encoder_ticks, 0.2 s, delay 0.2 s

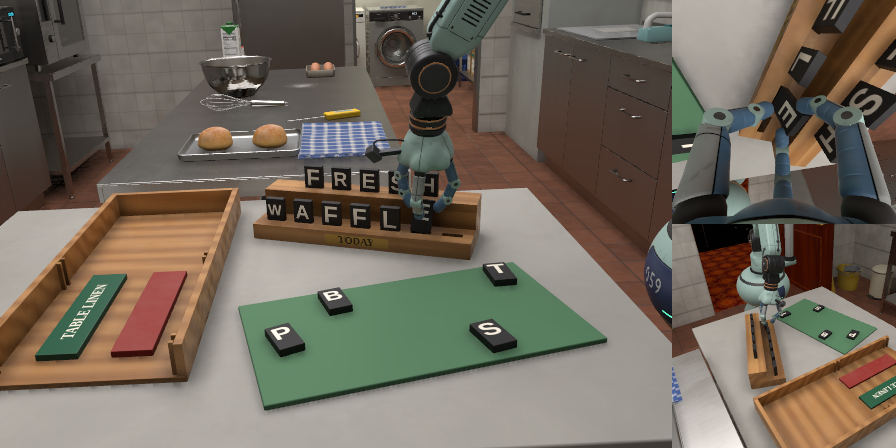R joints 20 29 113 -22 30 112, 422 -212 83, 0 -23 -97, -37 -90 21, 34, tips 0 -22 145, 24 11 146, -24 11 146. Torso joints 311. Base. Camera 596 841 481, -2 -93 -37, -100 4 -4
2272,2381,3338,1793,2386,3318,34,0,-22,145,24,11,146,-24,11,146,311,0,0,2048

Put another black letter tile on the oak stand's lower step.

2212,2422,3296,1675,2480,3462,19,0,-22,145,16,10,144,-17,10,145,311,0,0,2048
